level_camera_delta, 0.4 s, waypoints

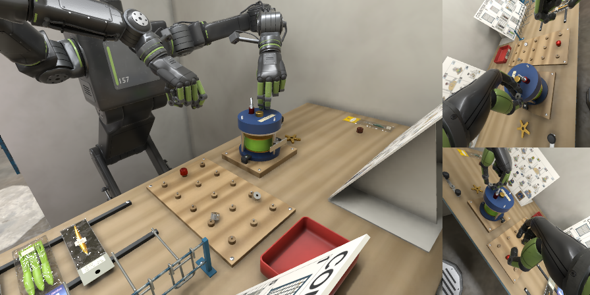R -104 234 624, 0 100 1, 92 0 -40, 13, tips 18 27 106, 18 67 108, 6 43 74, -10 40 66, -22 39 60. L 108 260 704, 1 100 1, 13 -1 99, 10, tips 15 -34 124, 24 -59 126, 6 -60 125, -10 -42 56, -22 -42 51. Base. Camera 408, -3 49 87, 100 7 0

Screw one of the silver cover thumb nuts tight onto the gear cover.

R500500500500500500501t500499500i500501500m500500500r500500500l500500499 L500490499500424499507t501504500i500495500m500497500r500501501l501501501 B500500500
